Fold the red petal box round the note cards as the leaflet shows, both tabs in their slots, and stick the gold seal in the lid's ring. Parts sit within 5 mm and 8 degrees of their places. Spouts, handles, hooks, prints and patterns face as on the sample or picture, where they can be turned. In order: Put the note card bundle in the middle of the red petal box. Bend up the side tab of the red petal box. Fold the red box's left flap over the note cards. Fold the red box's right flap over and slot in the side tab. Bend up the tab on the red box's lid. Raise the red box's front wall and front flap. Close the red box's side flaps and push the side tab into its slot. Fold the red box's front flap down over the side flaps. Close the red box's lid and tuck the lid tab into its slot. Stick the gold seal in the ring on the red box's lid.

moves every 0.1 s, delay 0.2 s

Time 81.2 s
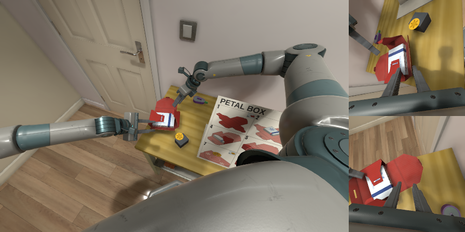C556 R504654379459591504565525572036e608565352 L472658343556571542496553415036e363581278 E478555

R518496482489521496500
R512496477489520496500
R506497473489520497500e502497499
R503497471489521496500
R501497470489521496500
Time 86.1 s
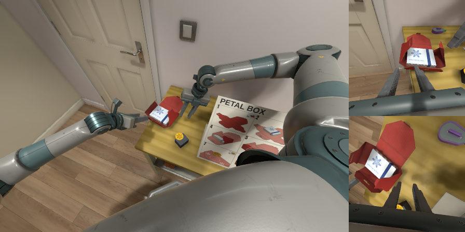C556 R514652355472596492596528493036e614564348 L457651355539571559591481463048e364605262 E478555

R486506502497500513514 L503501508491483490503
R482507502498500512500 L514505505494488492500
R478507502499500509500 L525510501497493493509
R478507501e485507509 L531513498
R479507501 L528512497
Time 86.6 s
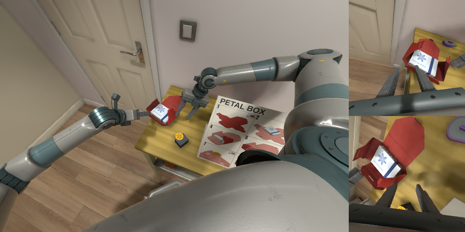C556 R510654356460591489592540492059e616567346 L457652360534573559593465490051e370611264 E478555

R486505500 L519508497
hold
hold
hold
hold
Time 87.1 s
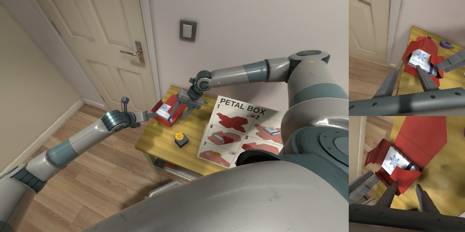C556 R503656357456589488590543492059e612569349 L467656359535572559592461493060e378617266 E478555

L500500499
R501498499499501500500 L498496499500502500500
R503497499498503501500 L495489497500503500500e490486504
R507495498495507501500 L489482501500507500500e482476506
R511493497493511501500 L482479507500511501500
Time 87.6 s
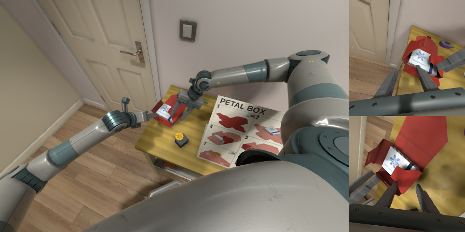C556 R503656357456589488590543492059e612569349 L467656359536572559592461492060e378618266 E478555

R515491496490514502500 L475483519500516501500
R518491494489515502500 L470492529500519501500
R520492493488516502500 L473498539500520500500
R520494491489516502500 L483501544500520500500
R518495492490514502500 L499501545501518500500
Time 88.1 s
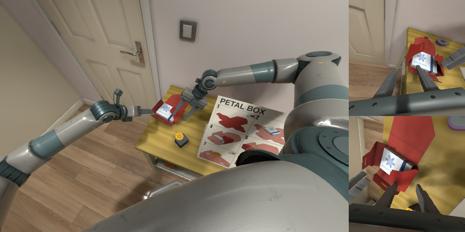C556 R507654356452587486586543474059e618568345 L460650364544573552590462477060e369605269 E478555

R515495493492511502500 L515501542501516500500
R510496495494507501500 L523500536501513500500
R505497496497504500500 L523500529500509500500
L517499519500506501500
R499499498 L509500510
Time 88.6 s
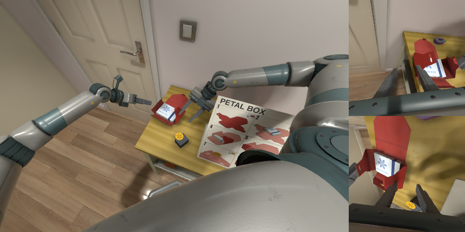C556 R515652353447583484578541453059e626566338 L459651381556573540581462455060e375597283 E478555

hold
L500499500501500500500
hold
hold
R499499501500501500500 L506499498500501500500
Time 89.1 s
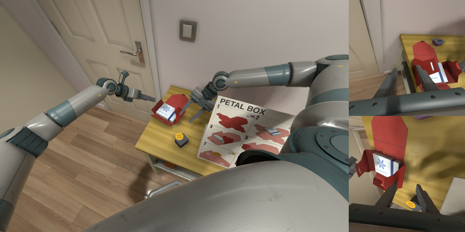C556 R515652353447583484578540451059e626566338 L464651387557573536579463451060e381596289 E478555

R497499502500502501500 L512500497500502500500
R493500505501502501500 L517502493500502499500
R489501507501501502500 L519504490499501498500
R485502509502500502500 L519506487
R483503510502500502500 L519507486
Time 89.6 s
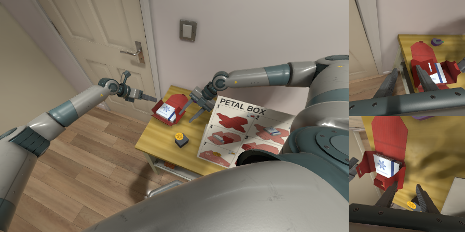C556 R514652354446583484577540450059e626567338 L467652386558573536578463450060e382597290 E478555

R482505510 L518508486
R483506509501500501500 L516508488
R488505506 L511506491
hold
hold
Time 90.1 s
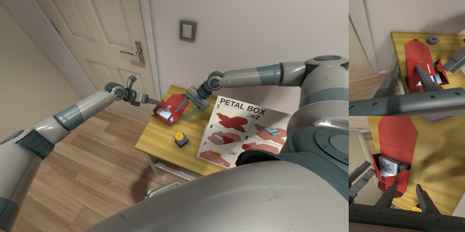C556 R508654358444582486576543451059e621569341 L475655381559573535577461450060e384600289 E478555

hold
hold
R497499501499500499500 L503499497501500502500
R494499503499500498495 L506499495502500503493
R492498504498500497500 L508500494503500504500
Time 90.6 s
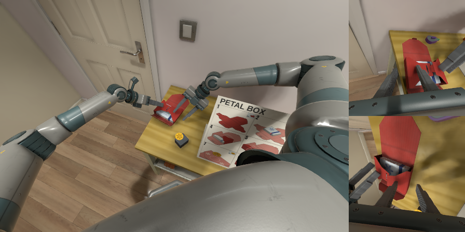C556 R506655359444582486576543451059e620570342 L476656380559573535577461450060e385601289 E478555

R491499504498500496492 L509500493503500504490
R491498504498500496500 L509500493503500504500
R491499504498500497500 L509499493503500504500
R494499503499500498500 L506499494
R497499501 L503499496
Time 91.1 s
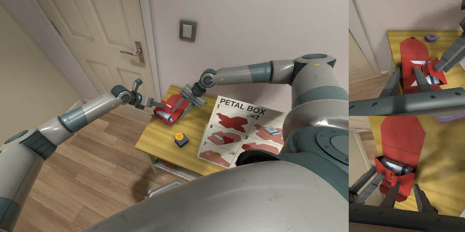C556 R503655361448584484578539450046e615570346 L480656378555574538579467449042e385601289 E478555

hold
hold
hold
R498500499
R497501500e495498504 L499499497
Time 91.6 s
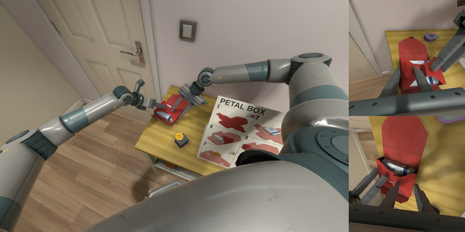C556 R502655362449584483578537450046e613570347 L481656377554575539580469448043e386601290 E478555

Re494499504
hold
hold
L500499499
hold
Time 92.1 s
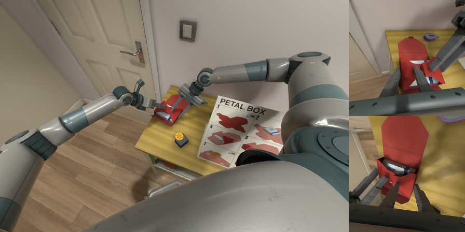C556 R502655362449584483578537450046e612570348 L481656377554575539580469448042e386601289 E478555

hold
R500499499500499500500
R500500499
R500501499
R499502499
R499503499
R499503499
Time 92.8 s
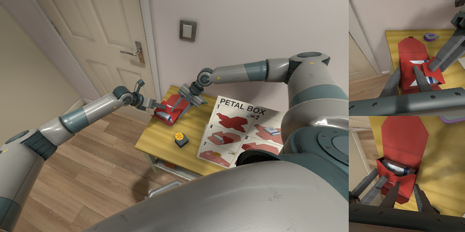C556 R502656362449584482578537450046e612570348 L481656377554575539580469448042e386601289 E478555

R499504499
R499504499
R499503499
hold
hold
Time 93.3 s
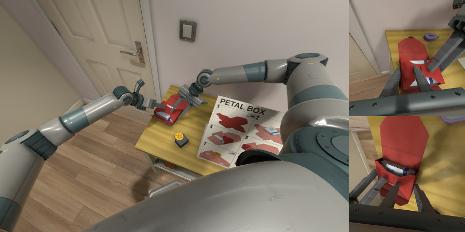C556 R501657362449584482578537450046e612571348 L481656377554575539580469448042e386601289 E478555

hold
R497501492 L497499492
R495501485 L495499485
R491501475 L491499475e484500487
R488500468 L489499469
R486500464 L487499465
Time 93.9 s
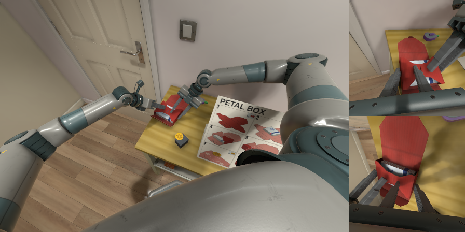C556 R501657361449584483578538450046e612571348 L480656375554575539580469448042e384601288 E478555

R486500463 L487499465
R487500466 L488499467
R489500471 L490499472
R493500480 L493499481
hold
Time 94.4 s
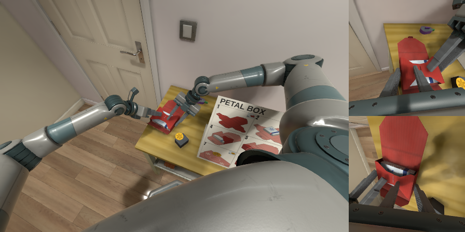C556 R496657348449584483578537450046e610573349 L475656363554575539580469448042e376602280 E478555

R498500495 L499499496
hold
hold
hold
R501494498502497499500 L498494500502502501500
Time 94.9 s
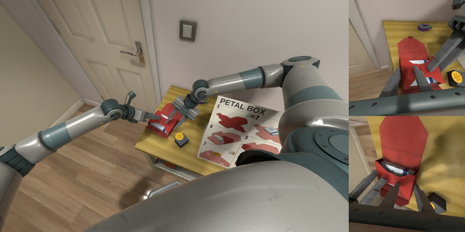C556 R494657344449584483578537450046e609574349 L474656358554575539580469448042e373603276 E478555

R503487499504493499503 L496487501504505502503
R506476501508488498500e499482505 L492478503507510503500
R508469504510484498503e500478505 L489474502509515503505
R508474509512482497500e497477507 L486479499511518504500
R507485516513481497500 L483488496512519504500
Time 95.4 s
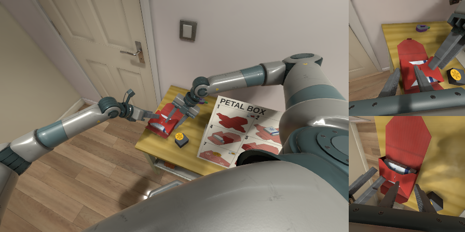C556 R495653344451586483583539459052e610572349 L472652359555574539577474442050e372600277 E478555

R505495521513480497500 L482496492512519504500
R505500524513480497500 L480500491512519504497
R504501525514480497500 L481501490512519504500
R505501525514480497500 L480501491512519504500
R505501524514480497500 L481501490513520505500e488491490
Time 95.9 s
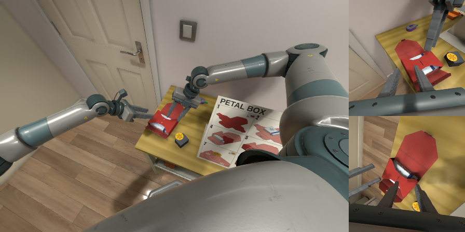C556 R498648351459590487591540491052e608565352 L465649357560571535559489420047e365593274 E478555

R505501525514480497500 L480501490513520505497e489492490
R504501525514480497500 L482501489513520505500e490494490
R504501524514480497500 L482502488512519504500
R502502524513481497500 L484503485512519504500
R500503523513481497500 L485504481512519505500
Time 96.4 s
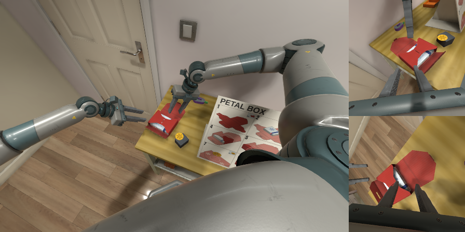C556 R500649362466594494590535525052e605563354 L458649353565570530535508407044e360589269 E478555

R495506521514481497500 L487504478512520505500
R492508519514480497497e481499509 L488505476512520505497
R489510518514480497500 L487505475512520504500
R488510518514480497497 L488505474512520504500
R487511518514480497500 L488505474512520504500
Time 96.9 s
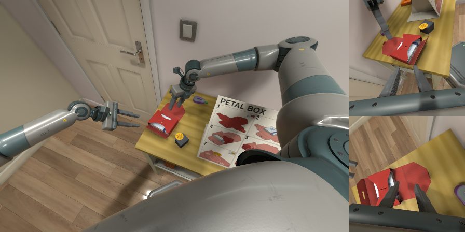C556 R499652371470595503580524555049e601562356 L452651346568570524507526404041e356590263 E478555

R487510518514480497500 L491505475513519505500
R488510518514481497500 L497505475513519505500
R488511516513481498496 L505506476512519505500
R491515513510485498500 L517507477512519504500
R494520509507490499500e488509503 L525507479511519504500
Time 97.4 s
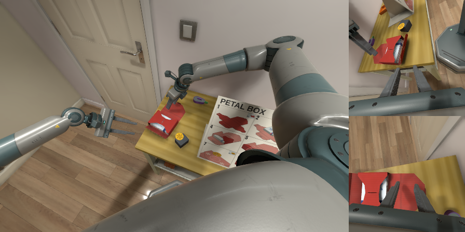C556 R494656379472595513562507578042e593563359 L448654336569570518479543412041e353591256 E478555

R497521504504495499500 L526506483510516504500
R499518502 L521504487507512503500
R500511500 L513502492504507502500
R500505499
L502500498501501500500
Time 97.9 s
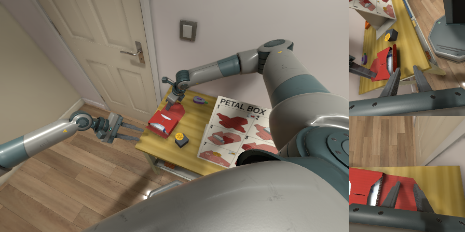C556 R492664382472594518552500586042e589567360 L456657328569572512458552426041e355593257 E478555

hold
hold
R500505499500500500500
hold
hold
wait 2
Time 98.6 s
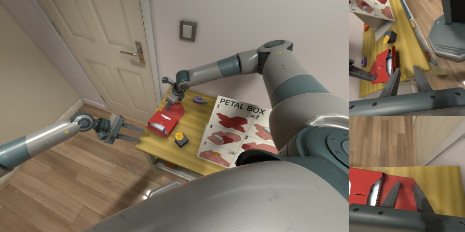C556 R492664383471594518552500586042e589567361 L457657328569572511456553427041e355594258 E478555

L500499501
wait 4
L503500504
L506500508
L509499513
L510496516
